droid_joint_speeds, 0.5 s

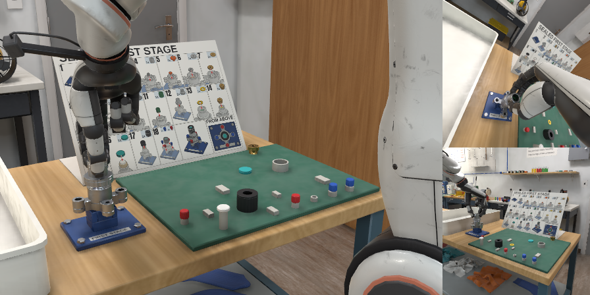R joints -10 1 114 -43 41 42, 620 51 130, 1 0 -100, 93 -36 0, 24, tips 22 45 176, 34 90 178, 8 90 178, -15 61 79, -31 59 72. Torso joints 448. Base. Camera -97 340 406, 75 -57 -32, -61 -79 0

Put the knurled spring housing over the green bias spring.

[-0.25, 0.31, -0.36, -0.63, 1.06, 1.07, 0.94, 0.000, 0.000, 0.000, 0.000, 0.000, 0.000, 0.000, 0.000, 0.000, 0.000, 0.000, 0.000, 0.000, 0.000, 0.000, 0.000, 0.000, 0.000, 0.000]
